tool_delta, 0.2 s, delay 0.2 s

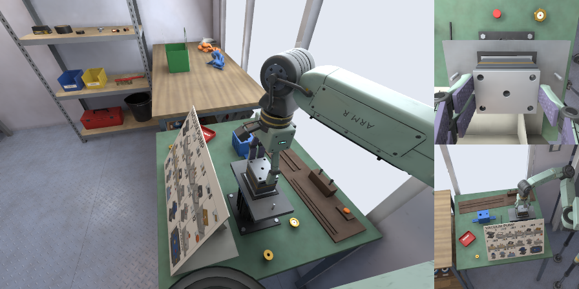R 121 360 313, 0 100 0, 25 0 -97, 74. Base. Head 0 42. Camera 586, 0 67 74, 100 0 0

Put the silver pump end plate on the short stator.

R501499505500500500490 B500500500
